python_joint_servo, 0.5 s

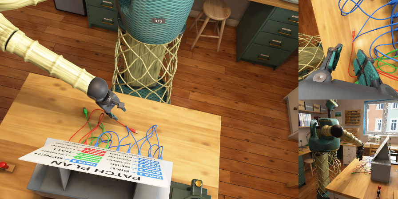R joints 101 58 54 128 -89 -50 18, 529 -170 153, -7 32 -94, 72 -64 -27, 44. Torso joints 789. Base. Camera 1023 -141 1146, -49 11 -86, 1 99 12
arm.servo_j([1.767, 1.004, 0.947, 2.240, -1.561, -0.868, 0.313])
arm.gripper.move(0.044)
torso.move(0.789)
base.move(0.000, 0.000, 0.000)

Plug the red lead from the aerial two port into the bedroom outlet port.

arm.servo_j([1.692, 0.716, 0.931, 2.204, -1.956, -0.892, 0.542])
torso.move(0.788)
